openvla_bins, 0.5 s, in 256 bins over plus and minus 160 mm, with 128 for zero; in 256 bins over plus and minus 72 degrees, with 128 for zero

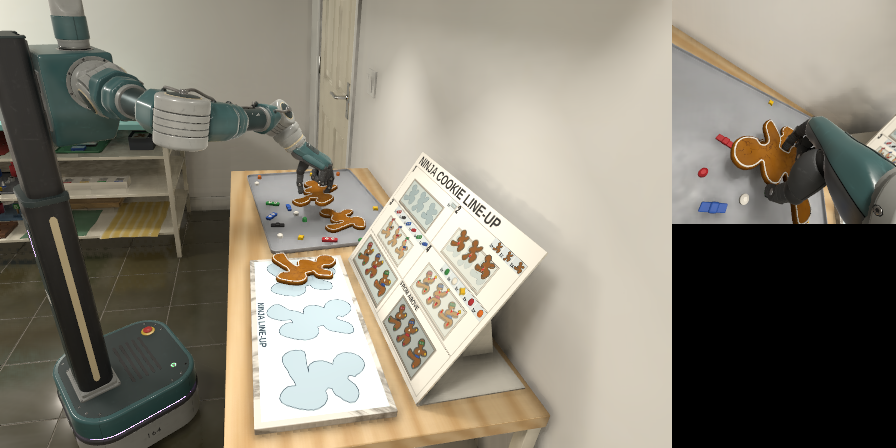R -52 -93 1183, -4 88 47, 100 3 4, 40, tips 15 5 124, 14 74 125, 6 45 63, -10 42 56, -22 41 51. Base. Camera 554, 5 -88 -46

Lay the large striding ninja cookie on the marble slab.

112 164 39 126 157 144 65 128 128 128 128 128 128 128 128 128 128 128 128 128 128 128 128 128 128
